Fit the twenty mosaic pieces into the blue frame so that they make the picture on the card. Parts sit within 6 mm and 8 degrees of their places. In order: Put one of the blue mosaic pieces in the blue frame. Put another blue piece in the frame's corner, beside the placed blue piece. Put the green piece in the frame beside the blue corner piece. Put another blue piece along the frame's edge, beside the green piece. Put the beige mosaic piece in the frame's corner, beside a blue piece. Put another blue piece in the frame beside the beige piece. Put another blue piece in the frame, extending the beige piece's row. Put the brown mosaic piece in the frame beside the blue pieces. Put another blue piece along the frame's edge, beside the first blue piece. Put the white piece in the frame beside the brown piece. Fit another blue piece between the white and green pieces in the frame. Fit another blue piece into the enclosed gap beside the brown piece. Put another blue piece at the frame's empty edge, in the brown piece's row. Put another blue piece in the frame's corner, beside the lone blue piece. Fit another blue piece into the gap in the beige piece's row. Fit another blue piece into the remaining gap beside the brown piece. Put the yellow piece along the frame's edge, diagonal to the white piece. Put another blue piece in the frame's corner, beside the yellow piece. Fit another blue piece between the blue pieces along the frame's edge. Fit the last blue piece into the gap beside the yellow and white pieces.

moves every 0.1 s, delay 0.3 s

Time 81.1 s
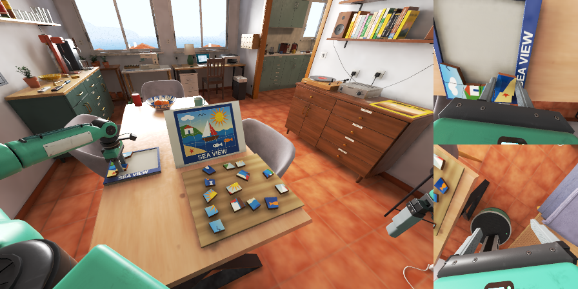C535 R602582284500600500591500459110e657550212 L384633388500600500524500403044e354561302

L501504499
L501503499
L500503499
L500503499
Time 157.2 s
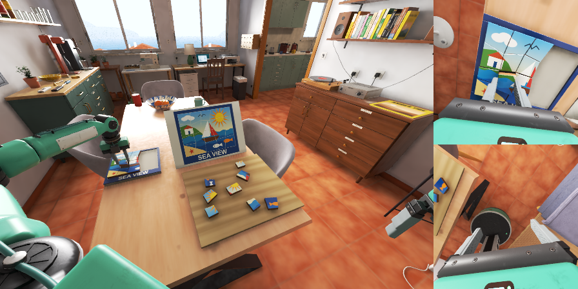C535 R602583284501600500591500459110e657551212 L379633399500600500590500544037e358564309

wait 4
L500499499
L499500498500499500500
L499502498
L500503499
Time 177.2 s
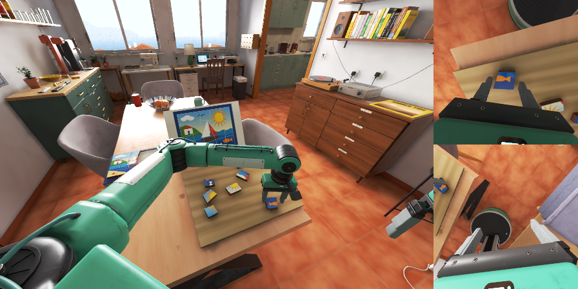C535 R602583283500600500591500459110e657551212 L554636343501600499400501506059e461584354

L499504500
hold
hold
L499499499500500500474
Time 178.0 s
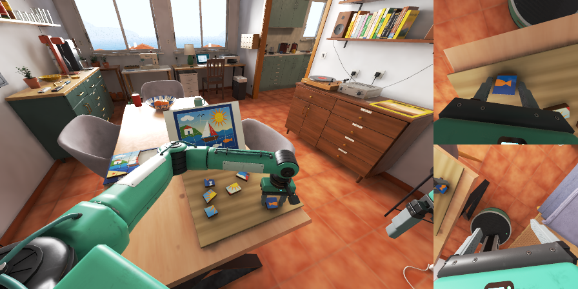C535 R602583283500600500591500459110e657551212 L554640343501600499400501506048e461586353

hold
L498494500
L498488500
L499481499e501487503
L498478499e501487503
L491480499501496500500
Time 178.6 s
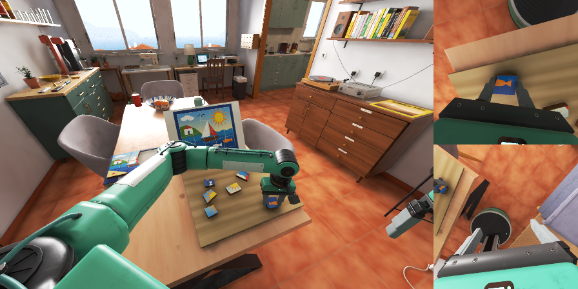C535 R602583283500600500591500459110e657551212 L554639343501600499400501506046e461586353

L482485497500490500500
L468490496500481500500
L455495495500473500500
L447498495500469500500
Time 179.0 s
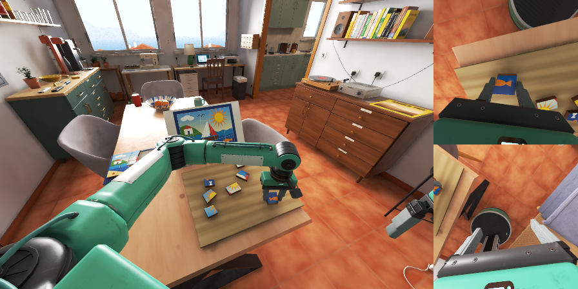C535 R602583283500600500591500459110e656551212 L550631343501600500400501499046e458581355

L444500496500468500500
L443500497499467500500
L443500498499467500500e445502492
L443500500500466501500e444498490
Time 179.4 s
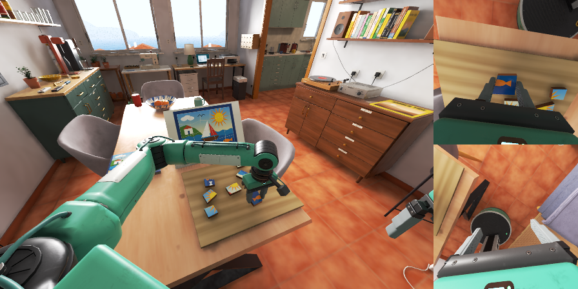C535 R602583283500600500591500459110e657551212 L533629341501600500407501462046e444583356

L443500502500466501500
L444500504499467500500
L444499506499467500500
L444500508500467500500
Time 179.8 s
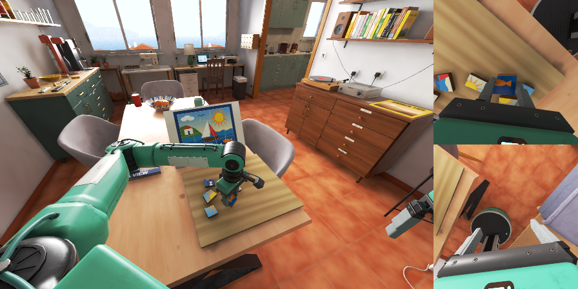C535 R602583283500600500591500459110e657551211 L506630341501600501442501419046e414584351

L445499511500467501500
L446500514500467501500
L447499516500467500500
L448499518500467500500
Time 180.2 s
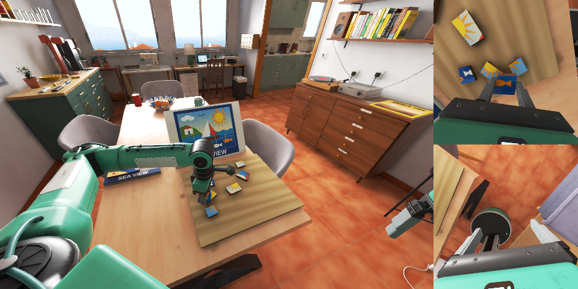C535 R602583283500600500591500459110e657551212 L485630344501600500481500402046e395582343

L449499521500467500500
L451499525500467500500
L453499527500467500500
L455500530500468500500
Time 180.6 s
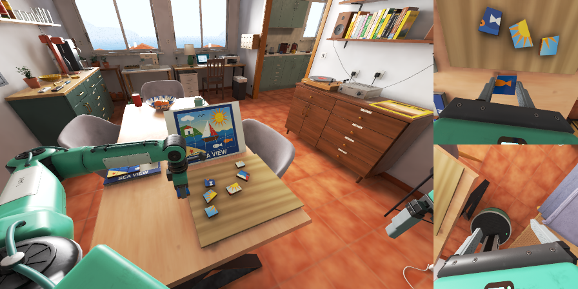C535 R602583283500600500591500459110e657551212 L463630352501600500531500405046e375576329

L457500533501468501500
L460501535501467501500
L462502538500467500500
L465503540500467500500
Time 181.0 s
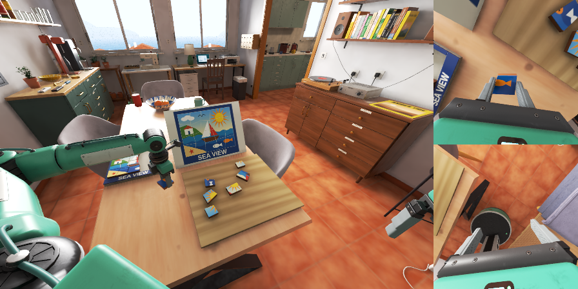C535 R602583284500600500591500459110e657551212 L443630365501600500572499430046e364570317

L467504542501467500500e504500506
L470504543501468500500
L474503541501471500500
L481503533500476501500
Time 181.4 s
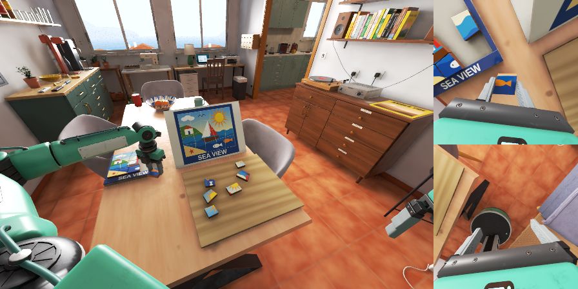C535 R602583284500600500591500459110e657551212 L425632384500600500598500480046e362568315

L487502525501482501500
L493500516501489500500
L497499507501495500500
L500498502
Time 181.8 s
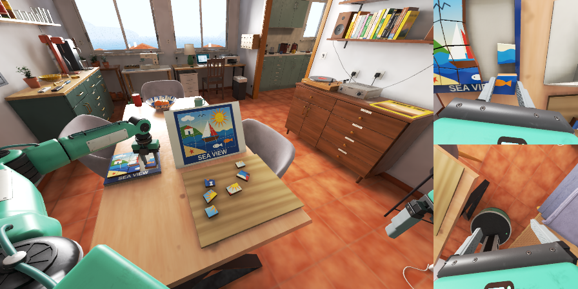C535 R602583283500600500591500459110e657551211 L416634399500600500599500517046e366571320

hold
L501499499500500500500
L500499499
hold
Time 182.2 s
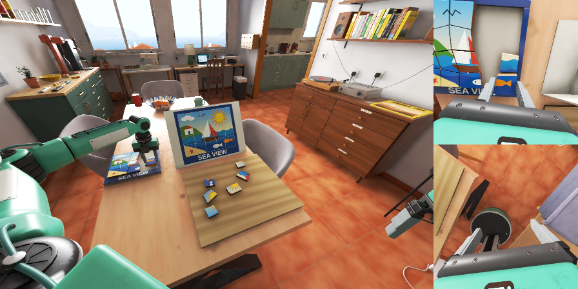C535 R602583283500600500591500459110e657551212 L415634401500600500598500521046e367571321

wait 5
L502498498
hold
hold
hold
L500499498
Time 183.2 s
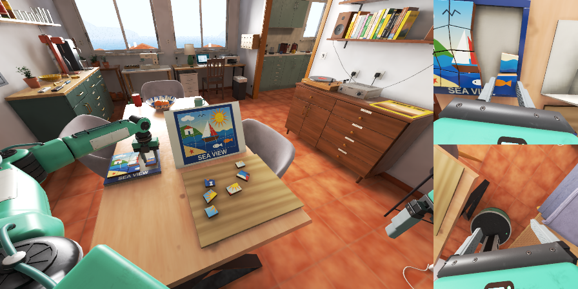C535 R602583283500600500591500459110e657551212 L415634401500600500598500521046e367571321

L501501497501500499500
L501502497
L501503498
L501504499
L501504499
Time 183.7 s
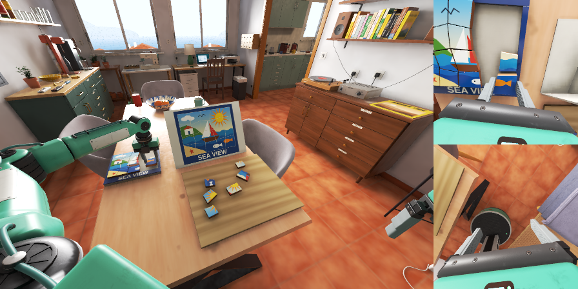C535 R602583283500600500591500459110e657551212 L415634401500600501598499521046e367571321

L500504499
L500503499
L500503499
L501504499
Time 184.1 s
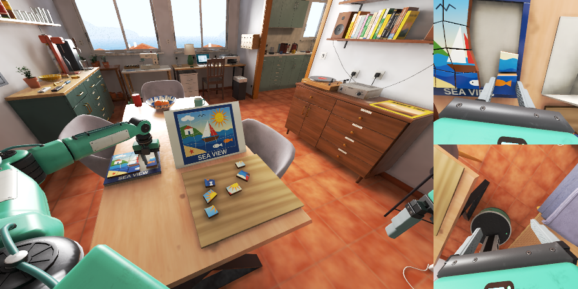C535 R602583283500600500591500459110e657551212 L416636400501600501598499521046e367572321

L501504499
L500504499
L500498498
hold
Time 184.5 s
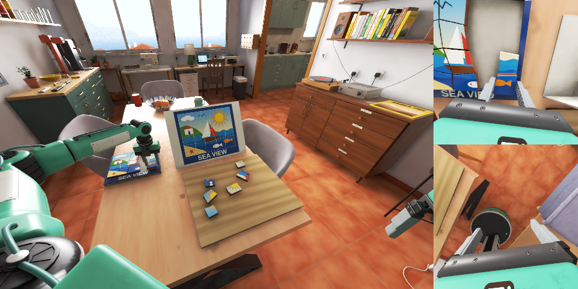C535 R602583283500600500591500459110e657551212 L416638401501600501598499521046e367572321

hold
hold
hold
hold
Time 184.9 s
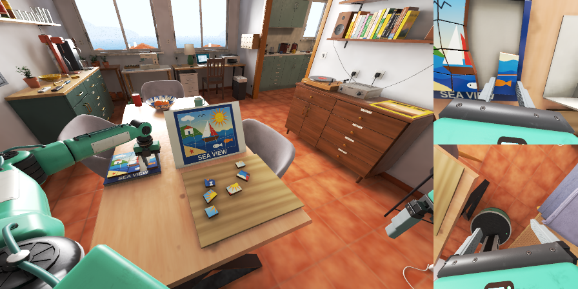C535 R602583283500600500591500459110e657551211 L416639401501600501598499521046e367572321

hold
L501501499
L501502499
L500504499
L500504498
hold
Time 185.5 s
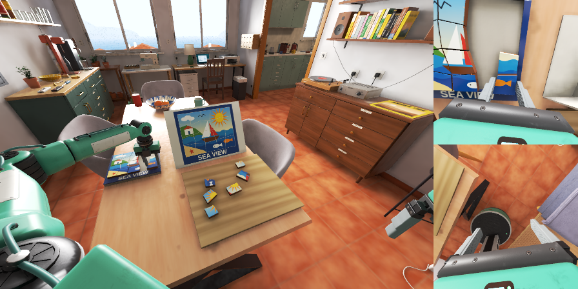C535 R602583283500600500591500459110e657551212 L416639401501600501598499521046e367572321

L500499499
hold
hold
hold
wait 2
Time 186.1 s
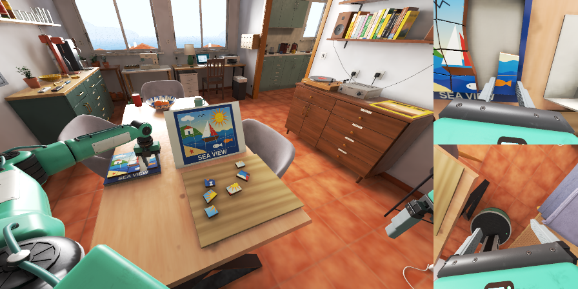C535 R602583283500600500591500459110e657551212 L416640401501600501598499521046e367572321

L501499498500500500510
L501499498500500500508
hold
hold
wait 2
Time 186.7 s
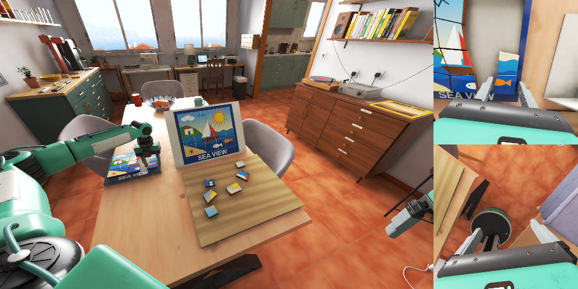C535 R602583283500600500591500459110e657551212 L416640401501600501598499521054e367572321

L500494499
L500489499500500500504
L501484497
L504482493
L514484483
L524487472
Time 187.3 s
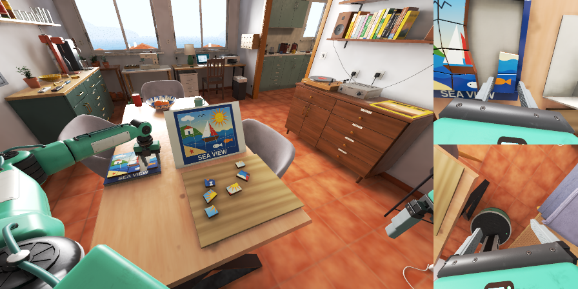C535 R602583283500600500591500459110e657551212 L416638401501600501598499521057e367572321

L536492463500501500500
L544496459
L550499460500501500500
L553500464
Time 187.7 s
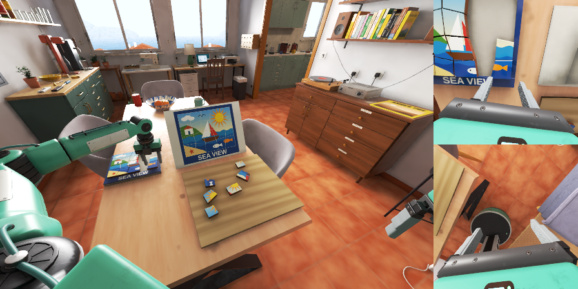C535 R602583283501600500591500459110e657551212 L422632394501600501598499521058e365570319

L557501470499501500500e521512523
L559502475
L561503482499501500500
L562504488
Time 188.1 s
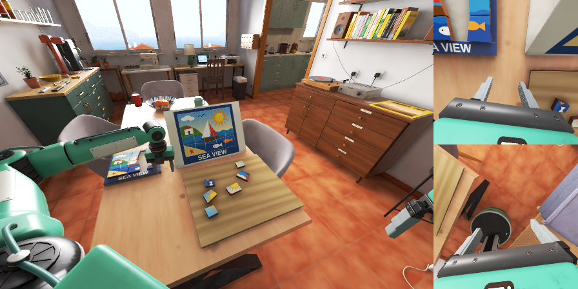C535 R602583284500600500591500459110e657551212 L442631378501600501598499520058e367572321

L561504494500501500500
L557503498
L547502501500501499500e542510523
L535501502
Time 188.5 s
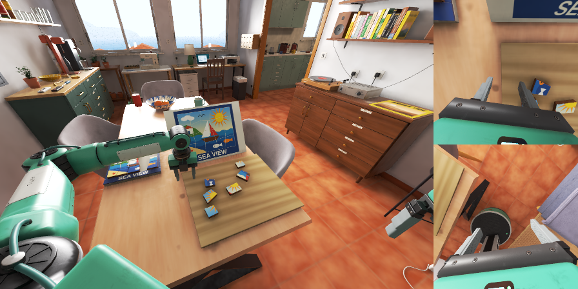C535 R602583284500600500591500459110e657551212 L468632370500600500598500519058e382580335

L521500502
L510500501
L502500500500500500500
hold
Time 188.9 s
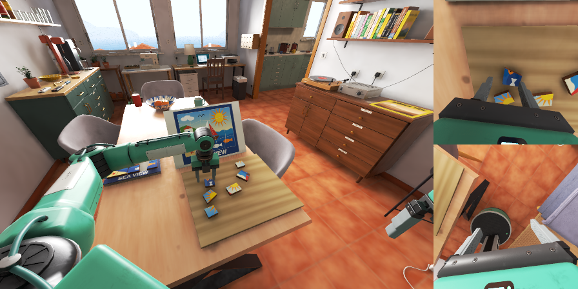C535 R602583283500600500591500459110e657551212 L489634370500600500598500517058e399585344

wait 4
L499500500
hold
hold
hold
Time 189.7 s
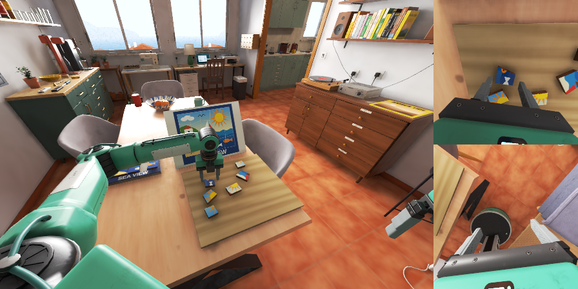C535 R602583283500600500591500459110e657551211 L491634370500600500599500517058e402586346

L499502499
L499506498
L499510498
L499512499
L499511499
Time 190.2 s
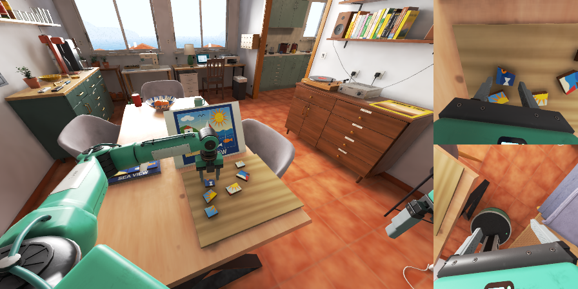C535 R602583283500600500591500459110e657551212 L491635370500600500599500517058e401586345

L500508499
L500504499
hold
hold
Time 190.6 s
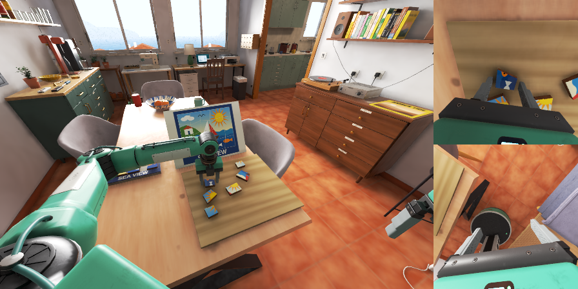C535 R602583283500600500591500459110e657551212 L491640370500600499598500517058e401588345

L500499500500500500474
hold
hold
L499499499
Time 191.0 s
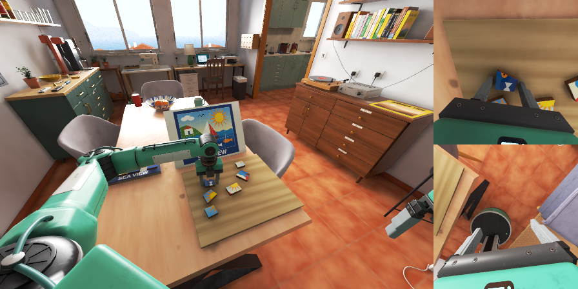C535 R602583283500600500591500459110e657551212 L491641370500600500599500517058e401588345

hold
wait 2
L500494499
L500488499
L499481499
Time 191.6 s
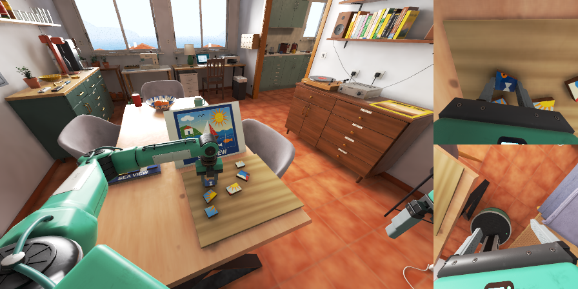C535 R602583283500600500591500459110e657551212 L491641370500600499599500517045e401588345

L497478499500501500500
L491479500500504500500
L481484501500508500500
L463491503500515500500
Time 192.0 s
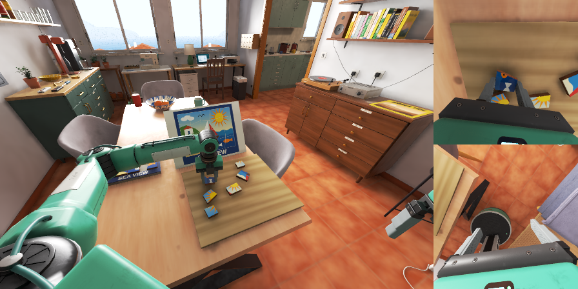C535 R602583283500600500591500459110e657551211 L491635370500600500599500517045e401587345

L449495505500522500500e459484479
L441498508500525500500
L439499510500527500500
L439500513500527501500
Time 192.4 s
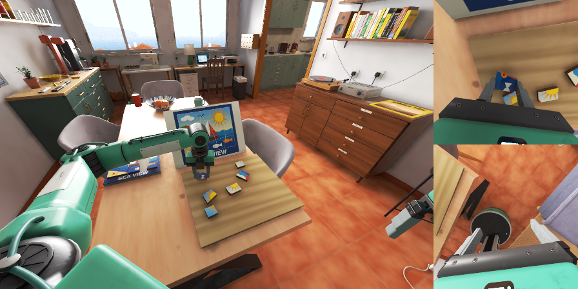C535 R602583283500600500591500459110e657551211 L477630372501600500600499495045e389581339

L439500515500527501500
L440501516500527500500
L440502518500527500500
L441504520500527500500
